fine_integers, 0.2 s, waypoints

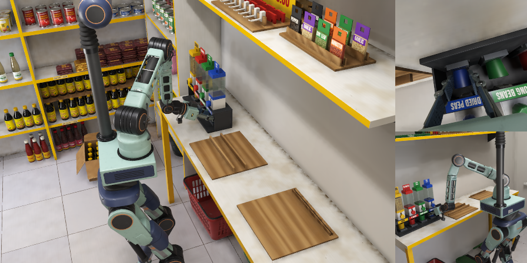R 471 394 55, 88 11 -45, -12 99 0, 43. Base. Camera -9 -1430 1226, 17 81 -56, 97 -23 -3
47095,39400,5483,-1196,20393,772,4258,0,0,0

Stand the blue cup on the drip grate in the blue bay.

47315,39438,5283,-1217,20395,790,4083,3,-4,0
